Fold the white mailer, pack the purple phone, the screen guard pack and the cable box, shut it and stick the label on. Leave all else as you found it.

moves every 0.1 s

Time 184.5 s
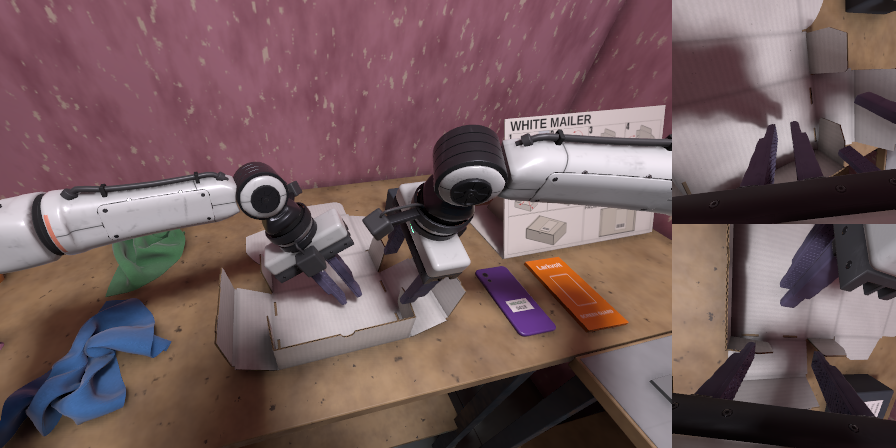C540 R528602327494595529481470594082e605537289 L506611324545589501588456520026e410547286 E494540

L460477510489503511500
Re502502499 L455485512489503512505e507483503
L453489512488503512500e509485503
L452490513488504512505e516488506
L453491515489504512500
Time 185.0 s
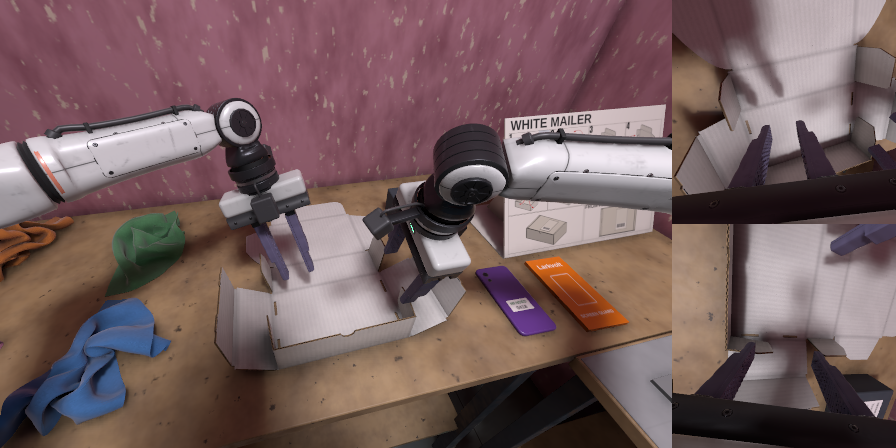C540 R528601327494595529481470593082e605536289 L483604330527595482595477521036e414539288 E494540

L455493518490503510500
L460497525493501507500
L467502529497501504500
L481503520
L493502508
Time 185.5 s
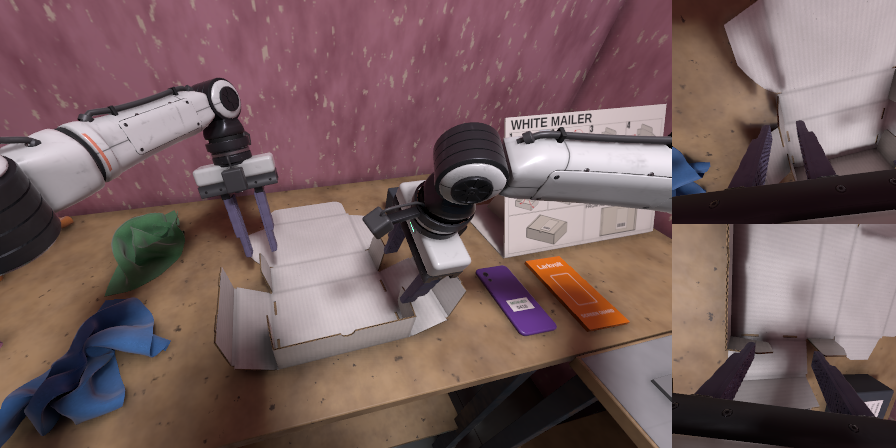C540 R528601326494595529481470594082e605536289 L465602342517594471597489520036e427539291 E494540

hold
hold
hold
hold
L502513497500499500500
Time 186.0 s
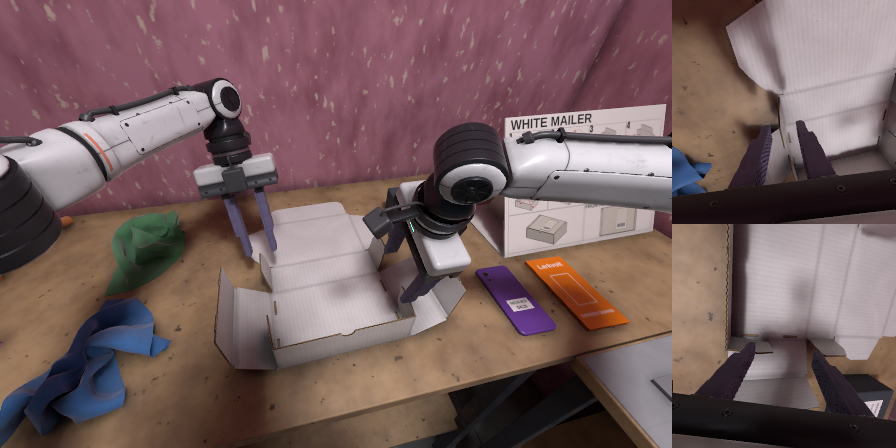C540 R528601327494595529481470593082e605536289 L465603342516595472597489520036e428539291 E494540

L503525494500498500488
L503526494499498501500
L503520495499498502500e498504500
L503512497e499500499
Le499501499
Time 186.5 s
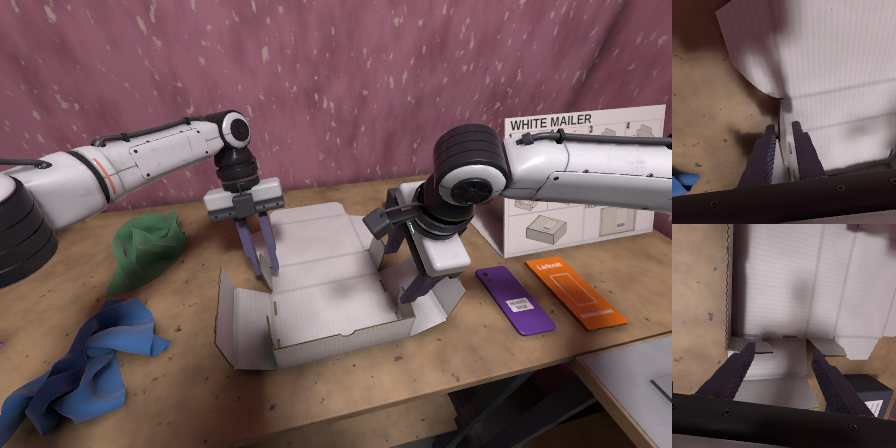C540 R528601327494595529481470593082e605536289 L466613339515595472597491523024e425543291 E494540

hold
L500501500500500500476
hold
hold
hold
L500500501501500501500
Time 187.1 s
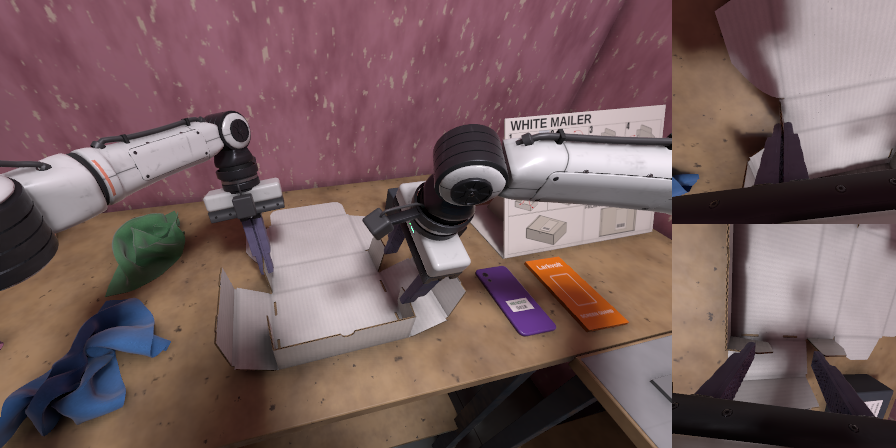C540 R528601327494595529481470593082e605536289 L466613339515595472597491523002e424543290 E494540

L501499499506500504500
L502497498512500507500
L502497496515499508500
L502497496515499509500
L502497496515499509500
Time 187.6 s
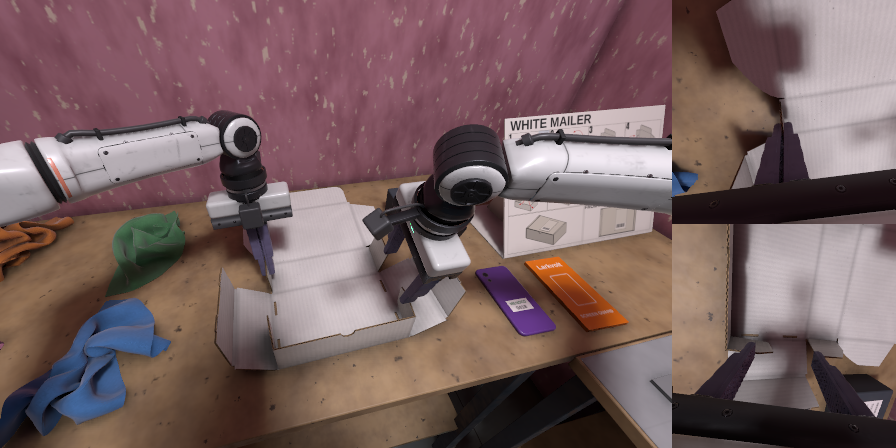C540 R528602327494595529481470593082e605536289 L467612338505599490597498523002e415537288 E494540

L502498496515499509500
L502498495515498508500e495483496
L502499495514498508500
L502499495514498508500
R500505501 L503500495515497508500
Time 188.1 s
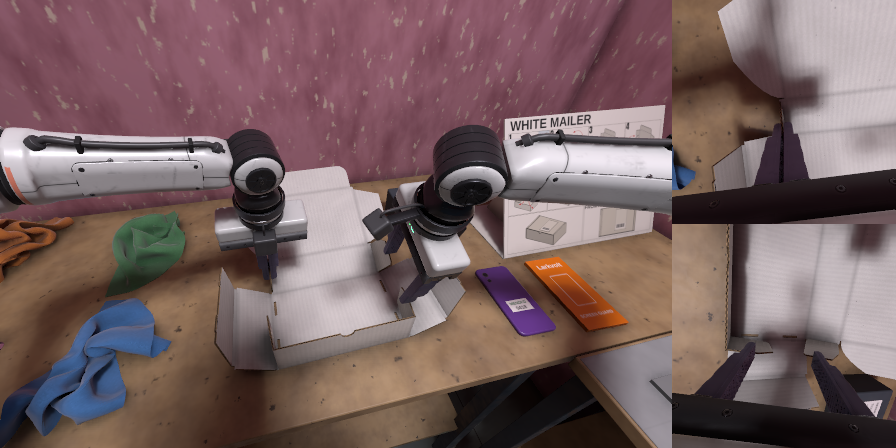C540 R528602327494595529481470593081e605536289 L469610334487597521596507527002e413529286 E494540

L503500495515497508500
L502500495515497508500
L502501494515498507500
L501501494516498506500
L501502494516499505500e515496504
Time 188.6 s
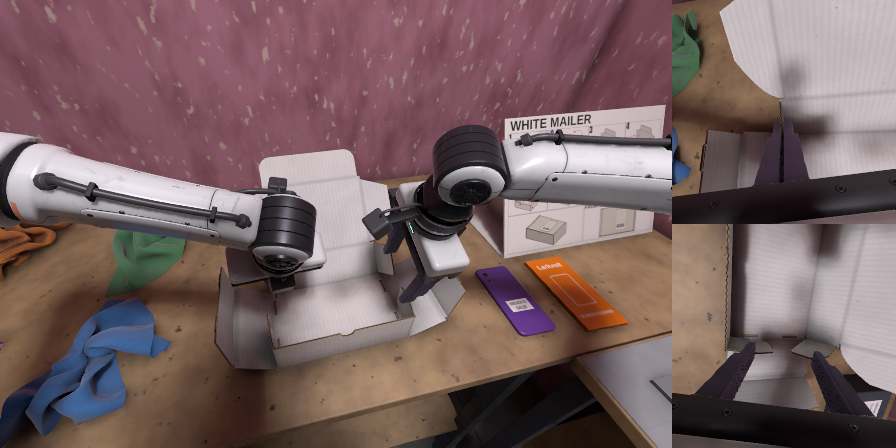C540 R528602327494595530481470593081e605536289 L470610331474584548594510534002e419525287 E494540

L501502494516500504500
R500505501500500500500 L501503494516499504500
R500506502499500500500 L501503494516499504500
R500508504494499499500 L501504494516499504500
R500511507490498497500 L501503494514500504500e526511505
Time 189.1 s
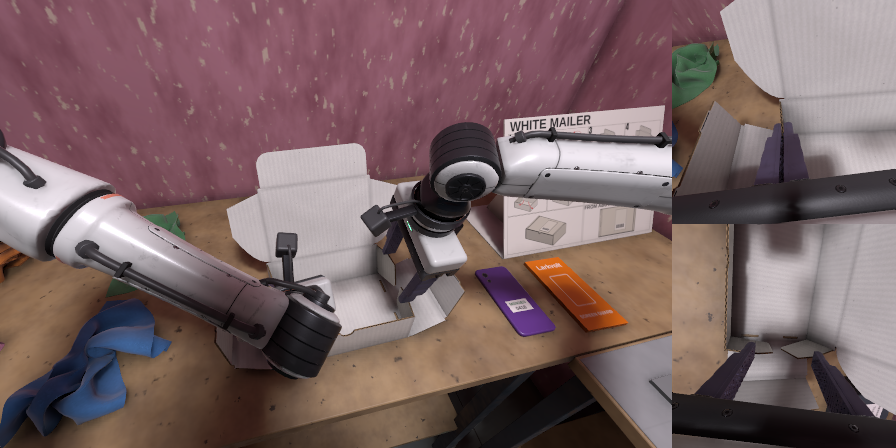C540 R528603328494597525480475595082e604537290 L471611327468562572593505537002e430528290 E494540

R500512507489498497500 L501502497509500502500e516506503
R501511504490499498500 L500502499503500501520
R501508503495500499500 L500501501
R501506502
hold
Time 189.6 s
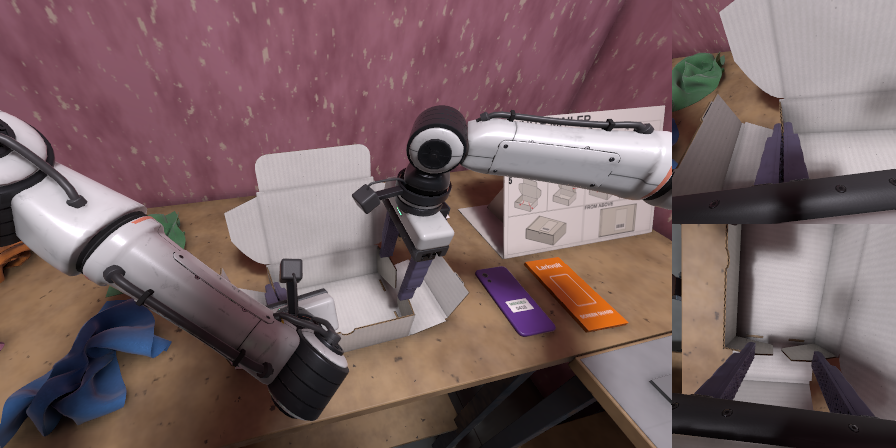C540 R528605329497600509478491597082e599537293 L471611326467555577593504537002e435530291 E494540

hold
hold
L500498500500500500503
L501485498
R501506501501499500497 L501470496
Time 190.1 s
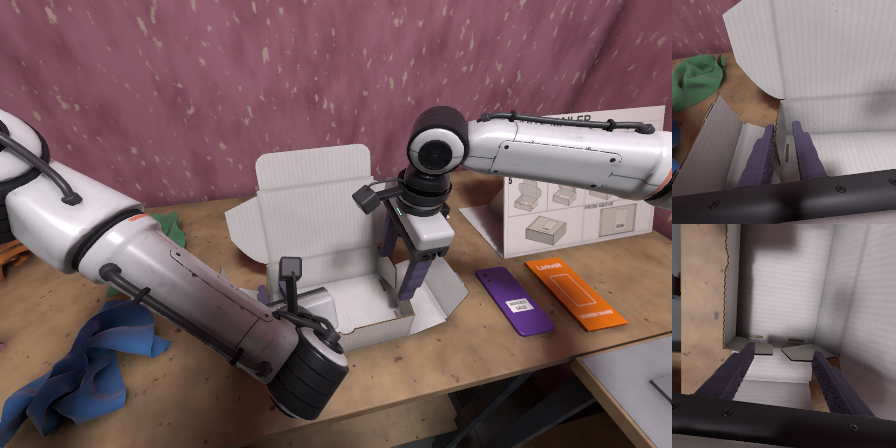C540 R528605329497599510478490597082e599537293 L471608326467555577593504537025e434528290 E494540

R501507500 L501467495498501498500e485474493
R501509500500500500489 L498472495496503496506e477475490
R501510499 L496477494494507494500e463478486
R501510498500500499490 L494480492492510491504e450480479
R501511497499500499500 L494482492491511489500e444484473
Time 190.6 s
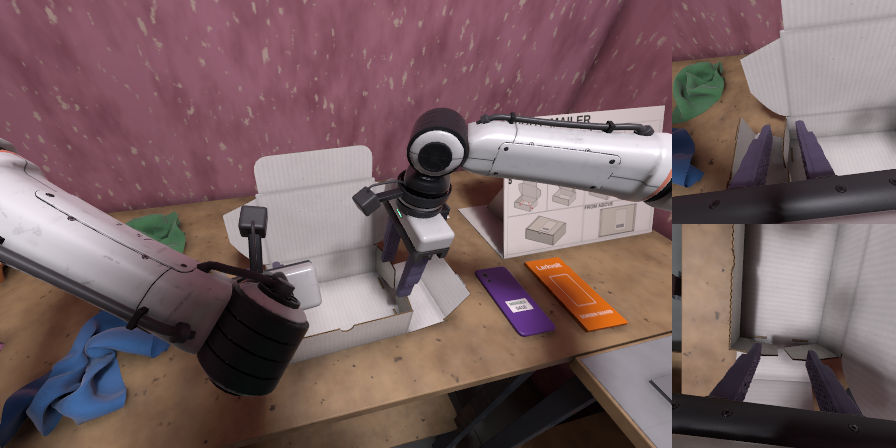C540 R528605329497600510478490597064e599538293 L470593322480564574596498528035e417516284 E494540

R502511496498500499493 L494484492490511489504
R502512495496500499500 L492485492490510489500
R501511496495500499493 L490486493492509488500
R501511495494500499500 L488491495494508486500
R501510496495500499500 L486496497495506485503
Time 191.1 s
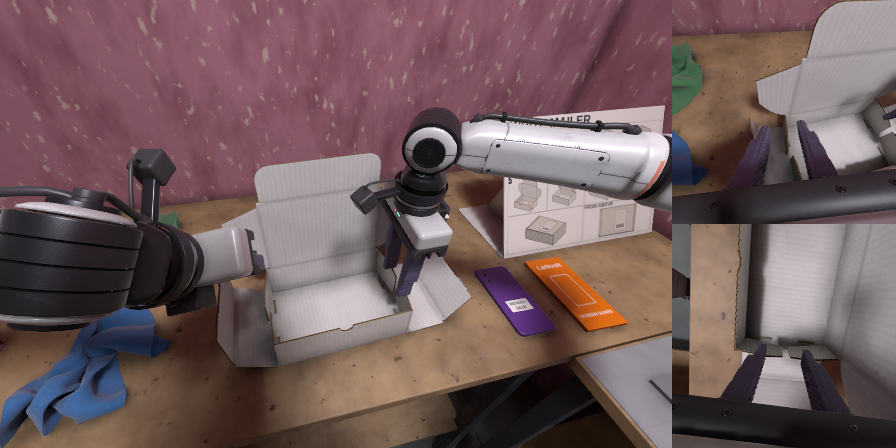C540 R528606327499600503478497597050e597538294 L465585318510576564597479511039e386516264 E494540

R501510497496500499500 L482501500497503485500
L479505502499500484500
L476507502500499483500
L475508503499499482500
L474509504499499482500
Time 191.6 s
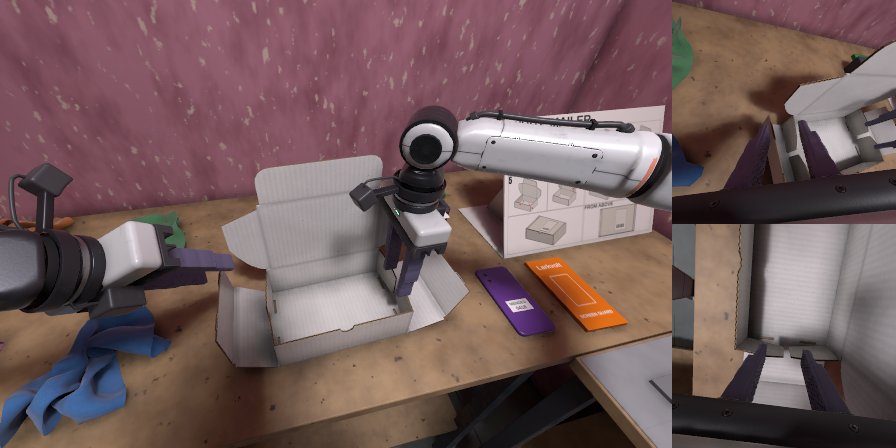C540 R528606327499600501478499597050e597538295 L453587318534571561586450510042e367532238 E494540

L474509504500499482503
L475511503500499482500
L477513504500499482500
L484519505500499485500
L493526506500499488500
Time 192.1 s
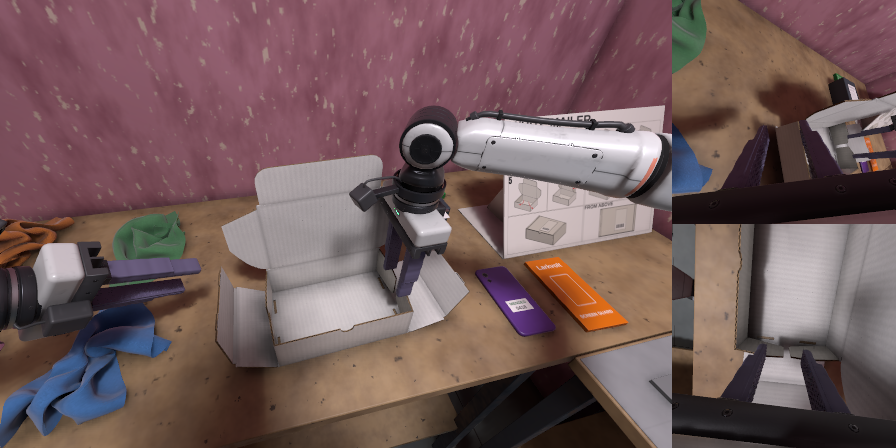C540 R528606327500600501478499597050e597538295 L441594320555557562565425512045e363542218 E494540

L501533505500499491500
L505536505500499492500
L506531504500500494500
L502518503
L500505501
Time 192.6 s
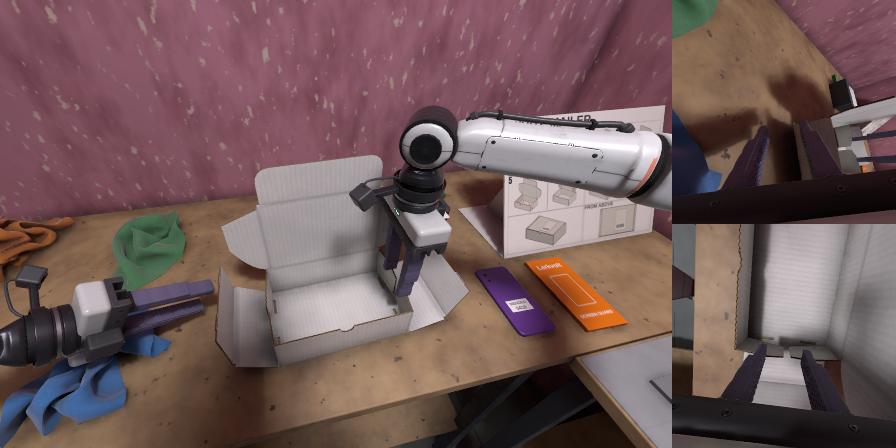C540 R528606327499600501478499597050e596538295 L443610322561549562554417513045e363545223 E494540

hold
hold
L505501503499499500500e500494509
L511501504
L515500504500500499500
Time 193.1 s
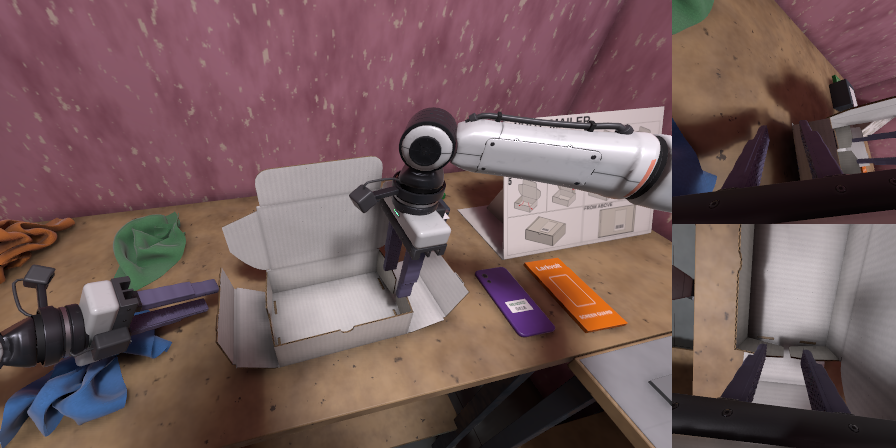C540 R528606327499600501478499597050e596538295 L445610322561549563554417513045e363544227 E494540

L511501504500500500500
L509500504500499501500
L513500505500498501500e509471530
L522502508e513479536
Re500505500 L526500509499497503500e515479537
